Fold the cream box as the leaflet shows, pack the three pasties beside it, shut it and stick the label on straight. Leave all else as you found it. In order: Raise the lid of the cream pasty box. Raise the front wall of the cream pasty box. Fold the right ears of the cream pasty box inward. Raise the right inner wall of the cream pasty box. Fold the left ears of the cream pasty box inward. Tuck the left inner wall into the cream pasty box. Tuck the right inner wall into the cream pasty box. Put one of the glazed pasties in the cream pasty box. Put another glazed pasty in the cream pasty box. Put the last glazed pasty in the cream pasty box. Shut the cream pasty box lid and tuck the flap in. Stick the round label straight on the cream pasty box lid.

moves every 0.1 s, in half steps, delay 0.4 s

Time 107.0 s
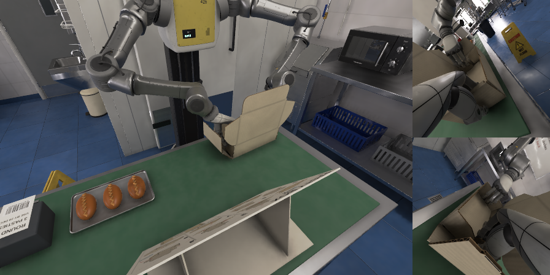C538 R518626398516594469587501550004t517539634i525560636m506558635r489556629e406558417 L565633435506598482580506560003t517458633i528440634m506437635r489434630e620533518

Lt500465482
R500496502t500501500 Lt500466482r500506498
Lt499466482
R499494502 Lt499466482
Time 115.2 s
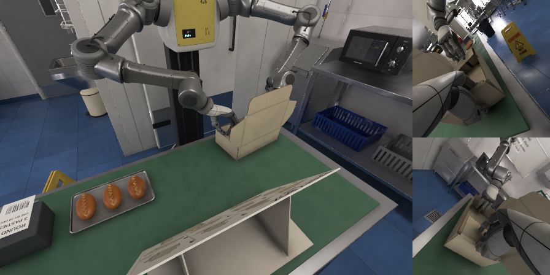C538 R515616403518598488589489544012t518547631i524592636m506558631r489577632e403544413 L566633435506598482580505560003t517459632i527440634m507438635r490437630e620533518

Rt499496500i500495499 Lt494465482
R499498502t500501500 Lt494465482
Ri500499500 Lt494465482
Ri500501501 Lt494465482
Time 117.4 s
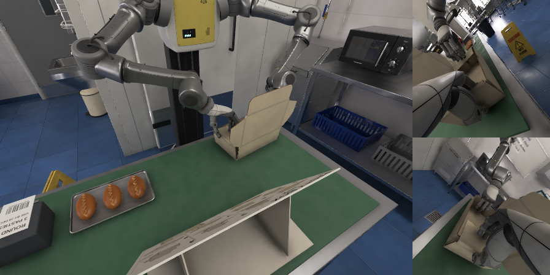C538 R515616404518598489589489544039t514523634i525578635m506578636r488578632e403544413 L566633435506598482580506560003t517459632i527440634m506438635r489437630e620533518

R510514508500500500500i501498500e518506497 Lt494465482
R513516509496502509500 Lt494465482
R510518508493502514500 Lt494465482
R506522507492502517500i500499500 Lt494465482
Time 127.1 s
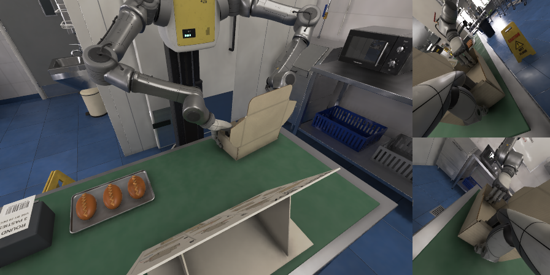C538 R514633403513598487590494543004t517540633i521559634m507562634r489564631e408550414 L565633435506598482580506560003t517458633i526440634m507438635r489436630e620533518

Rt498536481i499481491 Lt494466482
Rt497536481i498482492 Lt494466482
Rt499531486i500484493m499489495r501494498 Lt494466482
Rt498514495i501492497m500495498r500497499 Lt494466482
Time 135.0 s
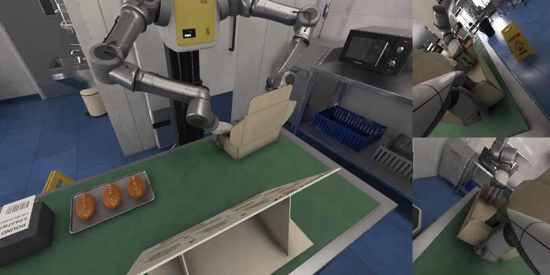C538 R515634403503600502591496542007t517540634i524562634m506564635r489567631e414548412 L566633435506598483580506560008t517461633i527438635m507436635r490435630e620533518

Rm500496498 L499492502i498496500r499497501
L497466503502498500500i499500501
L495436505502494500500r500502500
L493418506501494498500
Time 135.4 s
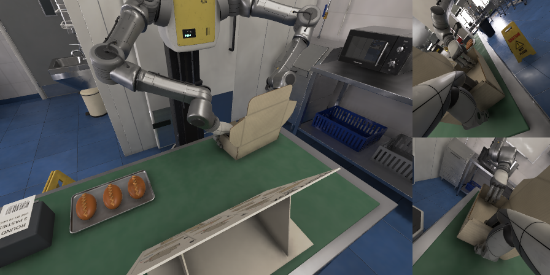C538 R514633403502600503591497542006t517541634i524562634m507564635r489567631e415548412 L566633435506598483580506560025t515469633i527428635m507428635r490426631e620533518

L492418508501492498500
L487426507500490500500
L479438505499486504500
L462454506496480509500
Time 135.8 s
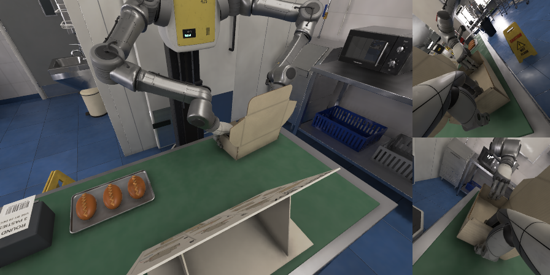C538 R515634403502600503591497542006t517541634i524562634m507564635r489567631e415548412 L565625436507598483578505562030t515472634i525426636m506426635r489426631e621528519

L452466506491474515500
L444478508487470516500
L442484507486468516500
L437488506484466519500
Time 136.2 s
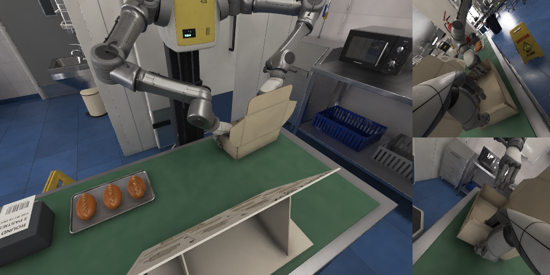C538 R514634403502600503591497542006t517541634i524562634m507564635r489567631e415548412 L562611437507598484573506568030t515472634i525426636m506426635r489426631e624520523

L437488504484466519500
L436490500484466517500
L435492496483466515500e447614503
Re508498498 L434496492483464513500e436612494
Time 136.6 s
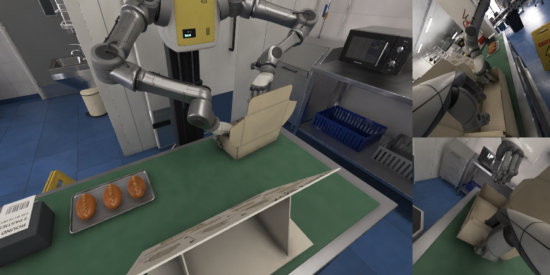C538 R514633403502600503591497542006t517541634i524562634m507564635r489567631e415548412 L551606438501597477555519581030t515472634i525426636m506426635r489426631e624537531

L433498490484464510500
L434502486483464506500
Rt503508497 L433504480484462504500
L431506479484462504500
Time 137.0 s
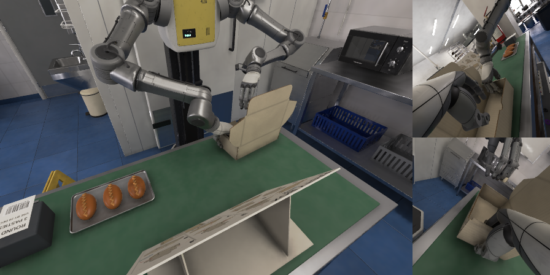C538 R514634403502600503591497542006t517541634i524562634m507564635r489567631e415548412 L538604437496594466531533589030t515472634i525426636m506426635r489426631e616560535

L430506477484462504500e383582464
L432506476484462504500e381570462
L434504476484464502500e385556463
L455504487490476501500
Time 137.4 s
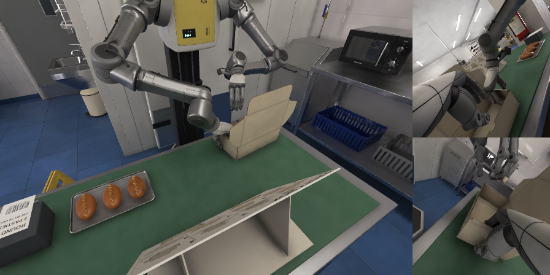C538 R514634403502600503591497542006t517541634i524562634m507564635r489567631e416548411 L526604433501590456506543590030t515472634i525426636m506426635r489426631e599582531

Rt503508498
R501500504500500500500t503508498
Rt503508498
Rt503508497
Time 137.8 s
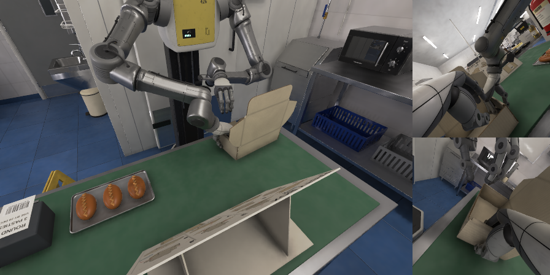C538 R514634403502600503591497542006t517541633i524562634m507564635r489567631e416548411 L513605427511585449482552583030t515472634i525426636m506426635r489426631e575596524

Rt503509497
Rt503508497 Lt502491500i501487501m500495502r500499500
Rt503508497 Lt506467496i502461496m500476505r499487502
Rt503508497 L500498502t511443483i503438484m500440498r497464501
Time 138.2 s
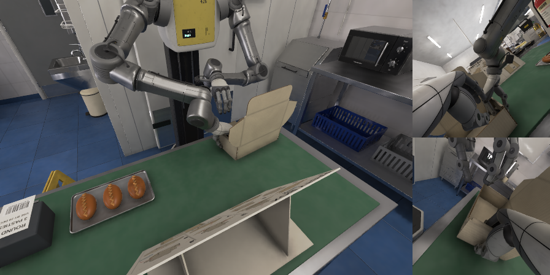C538 R514634403502600503591497542006t517541634i524562634m507564635r489566631e416548411 L512605427512585449481553583030t515472634i525426636m506426635r489426631e571598523

Rt503508497 Lt513436470i502440474m499428483r494436487
Rt504508498 Lt510454471i501459473m498444477r494440478
Rt504508498 Lt505478482m498472482
Rt504508498 Lt501496496i500496496m499489490r498487490
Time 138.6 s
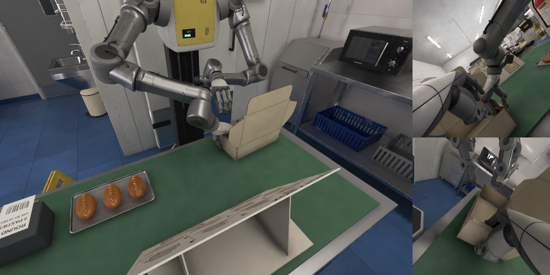C538 R514634403502600503591497542006t517541633i524562634m507564635r489566631e416548411 L512605427512585449481553583032t518453633i527400635m507410640r489418633e571598523

Rt504509497 Lt499505504i496512512m499501501r499494495
Rt504509497 Lt497514503i490545529m499546519r500520512
Rt504509497 Lt496530494i491579528m500596503r504576513
Rt504508497 Lt494544483i496585513m502600462r507603477
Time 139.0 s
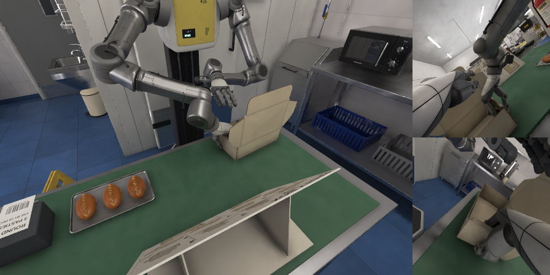C538 R514634403502600503591496542006t517541633i524562634m507564635r489566631e416548411 L512605427512585449481553583037t530398604i529347606m505342618r482352613e571598523

Rt504508497 Lt495540482i499553501m503561450r506577447
Rt504508497 Li501531495m502518464r503530450
Rt504509498 Lt500506493i500511497
Rt504509498m499497499 Lt500502499i500504499m500500494r501500494
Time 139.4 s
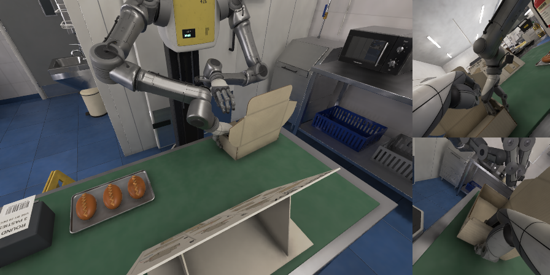C538 R514634403502600503591497542006t517541633i524562634m507564635r489566631e416548411 L512605427512585449481553583000t526420606i518405638m504417630r484404629e571598523

Rt504509497 L500500498t500500498
Rt504509497 L493508481t500500498r500500499
Rt504508497 L488518462500502500500
Rt504508498 L486522452t500500499
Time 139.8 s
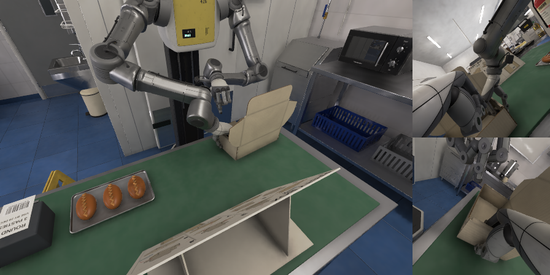C538 R514634403502600503591496542006t517541633i524562634m507564635r489566631e416548411 L512605427512585449481553583000t522452590i519448635m507453583r489457573e571598523

R500498502t504508498 L488524452t500500499
Rt504508497 L493526463498502500500e492492477
Rt504508497 L498526476
Rt504508497 L503526487
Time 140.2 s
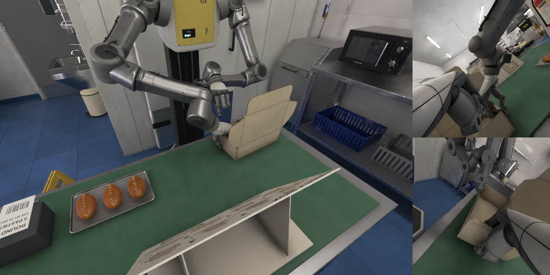C538 R514634403502600503591497542006t517541633i524562634m506564635r489566631e416548411 L511608421512585449481553583000t522452588i519448635m506453580r489457572e569598521

Rt504508498m500496499 L505522495
Rt504508498 L504518499
Rt504508498 L502516501
Rt504508497 L500514502
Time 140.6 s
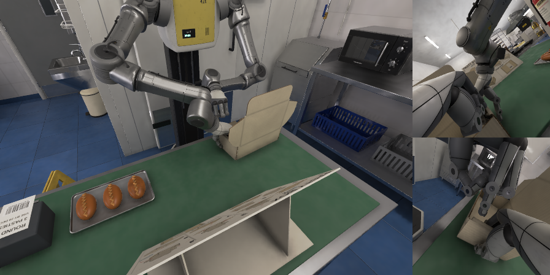C538 R514634403502600503591496542006t517541633i524562634m506564635r489566631e416548411 L509613414512585448482553583000t523452587i519448635m506453580r489457572e567597516

Rt504508497 L500514502
Rt504508497
Rt504508497 Li500502499
Rt504508497
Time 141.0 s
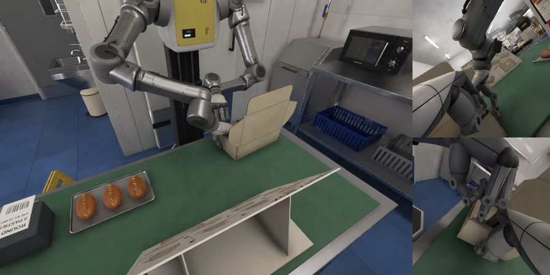C538 R514634403502600503591496542006t517541633i524562634m506564635r489566631e415548411 L510617413511585448482553583000t523452587i519447635m506453580r489457572e566597517

Rt504508497
Rt504508498 Li501506498
Rt504508498
Rt504509498 L502512501
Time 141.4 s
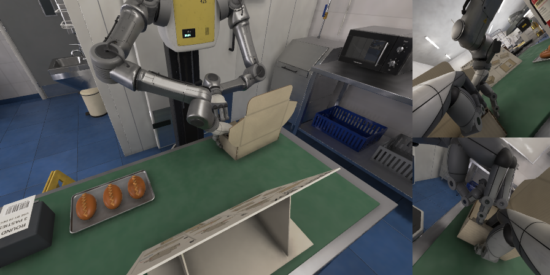C538 R514634403502600503591497542006t517541633i524562634m506564635r489566631e416548411 L509617413511584447482554582000t523452587i518446635m506453580r489457572e566598517

Rt504509497 L502514501i501504499
Rt504508497 L504516501
Rt504508497 L504518501
Rt504508497m500496498 L504518501i501505498
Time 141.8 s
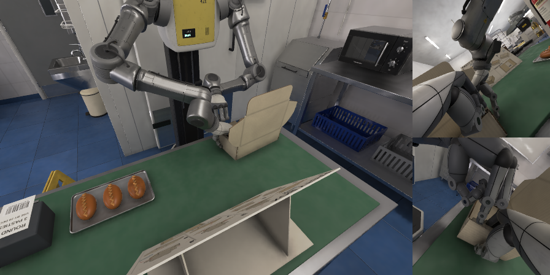C538 R514634403502600503591496542006t517541633i524562634m506564635r489566631e416548411 L509617413511584447482554582000t523452587i518447635m506453580r489457572e566598517

Rt504508497 L504520501
Rt504508497 L506522500504502501500
Rt504508498
Rt504508498 Li501510497
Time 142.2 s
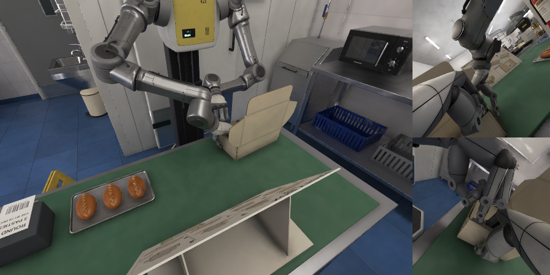C538 R514634403502600503591497542006t517541633i524562634m506564635r489566631e416548411 L509617413511584447482554582000t523452587i519447635m506453580r489457572e566598518

Rt504508498
Rt504508497
Rt504508497 Li501507497
Rt504508497 Li501508497
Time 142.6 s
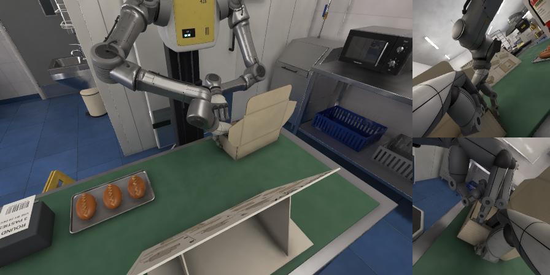C538 R514634403502600503591497542006t517541633i524562634m506564635r489566631e416548411 L510617414510584447483554582000t523452587i518445635m506453580r489457572e567598518

Rt504508498
Rt504508498 Li501506498
Rt503506499m500497499r500499500 L504518501i501509497
Rt501502500i500499500m500499500 L501504504e502496493
Rt500500499i500501500m500501500r500501500 L500486506i502510496e504494491
R500496502t500499499 L501468518e508496498
R500496502i500501500m500501500r500502500 L505456536e513498509
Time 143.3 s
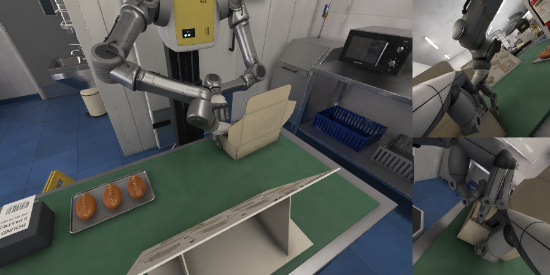C538 R514634403502600503591497542006t517541633i524562634m506564635r489566631e416548411 L510617413510584447483554583000t523452587i518446635m506453580r489457572e567598518

Rt500499500i500502500m500501500 L514454556i499496502e525500525
R501496504t500497500i500503500m500503500r500503500 L529458571502500500500i499493503e539498538
R501496504t499491501i500507501m500508500r500506500 L550470574507504502500i499494502e560490551
R500490502t498488501i500511501m500510500r500509500 L569480569512510505500e581476558
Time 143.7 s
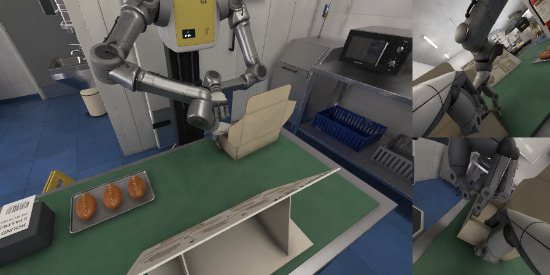C538 R514634403502600503591496542009t517539633i524563634m506565635r489567632e416548411 L510614415510585448483553583000t523452587i520456631m506453580r489457572e568597517

R501464504496500499500t498487501i500514501m500511500r500510500 L584488563516514506500e597462564
R499436504493500498500t498487500i500513500m500511500r500511500 L593492563518514506500e606446568
R498418507491498498500t498488500i500513500m500511500r500511500 L594492563518514506500e607432572
R493420506492498500500t498488500i500512500m500511500r500511500 L593492563518516508500e606420576
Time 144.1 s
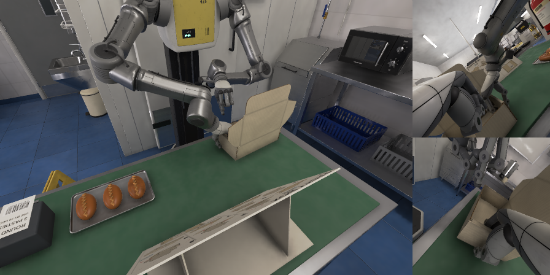C538 R514633403502600503591496542020t516533633i524569635m506571635r489572632e415547411 L517606429508587451484550585000t522452587i519450634m506453580r489457572e576597525

R487428499492500500500t498490500i500509500m500509500r500509500 L592492559518516508500e598410578
R474442488494502500500 L595496558516514506500e589400581
R450466467496504499500 L596496554516512504500
R427490449498506499500 L596498554514510505500
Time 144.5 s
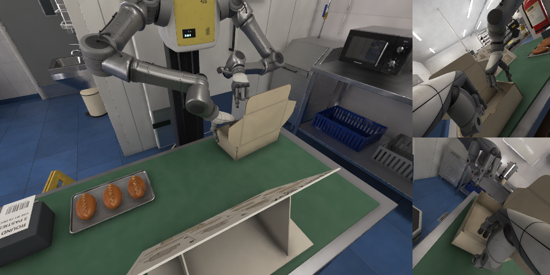C538 R514620403503600499590497543052t513518634i524586635m506585635r489586632e412541410 L535605442500592461491539592000t522453587i519451634m506453580r489457572e596587539

R412504438498508500500 L596498552512510505500
R406510433498510500500e450488515 L595498550509508504500
R406512431498510500500e453490516 L599498547509506504500
R413510435498510500500e462492514 L601502548509506504500
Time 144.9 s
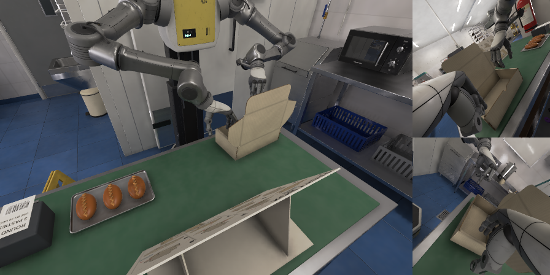C538 R507610399504600494591499541067t512510634i524592635m506592635r489593632e405532409 L554605453492596472499528596000t522453587i519451634m506453580r489457572e615567556

R444506461e478502510 L601502546507506502500
Re495504503 L599500547507506502500
R498500500 L601500546507506502500
L601502546507506502500
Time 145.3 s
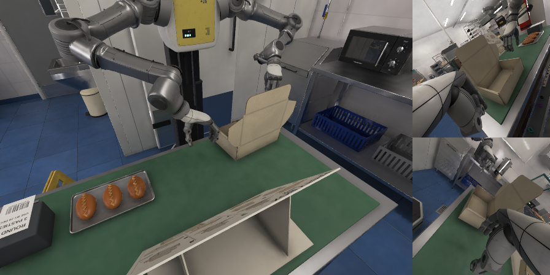C538 R489613385504600492594499535067t512510634i524592635m506592635r489593632e393530413 L574605464488597479504521598000t522453587i519451634m506453580r489457572e623546573

L599502547507506502500
L594500546507504502500
L582500539507504502500
L566500533
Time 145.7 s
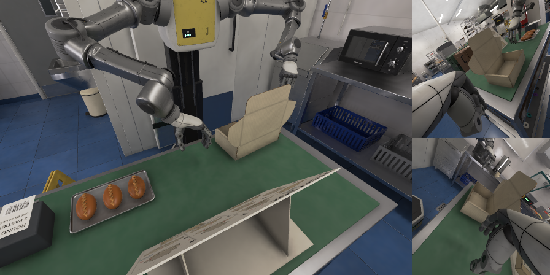C538 R484613381503600492594500533067t512509634i524592635m506592635r489593632e389530414 L595605473485598485508517598000t522453587i519451634m506453580r489457572e625525582

L558498526504502501500e502440460
L562502532506504500500e502454460
L578502540509506502500e503466462
L570502540e502484477
